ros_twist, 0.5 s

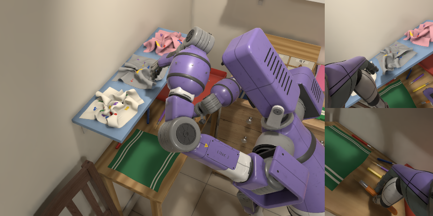R 473 -116 41, 1 1 -100, 100 -5 1, 7, tips 16 35 125, 20 58 125, 3 56 126, -12 52 122. L 485 9 449, 0 0 -100, -100 0 0, 96, tips 15 12 123, 21 -106 124, 4 -106 125, -13 -107 122. Base. Camera 117 732 1168, 34 -59 -73, -89 -46 -4

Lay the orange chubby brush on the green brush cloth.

right_twist: {linear: {x: 0.005, y: 0.022, z: 0.008}, angular: {x: 0.00, y: 0.00, z: 0.02}}
right_gripper: {position: 0.000}
right_thumb: {thumb_x: 0.000, thumb_y: 0.000, thumb_z: 0.000}
right_index: {index_x: 0.000, index_y: 0.000, index_z: 0.000}
right_middle: {middle_x: 0.000, middle_y: 0.000, middle_z: 0.000}
right_ring: {ring_x: 0.000, ring_y: 0.000, ring_z: 0.000}
left_twist: {linear: {x: 0.000, y: 0.000, z: 0.000}, angular: {x: 0.00, y: 0.00, z: 0.00}}
left_gripper: {position: 0.096}
left_thumb: {thumb_x: 0.000, thumb_y: 0.000, thumb_z: 0.000}
left_index: {index_x: 0.000, index_y: 0.000, index_z: 0.000}
left_middle: {middle_x: 0.000, middle_y: 0.000, middle_z: 0.000}
left_ring: {ring_x: 0.000, ring_y: 0.000, ring_z: 0.000}
cmd_vel: {linear: {x: 0.000, y: 0.000}, angular: {z: 0.000}}
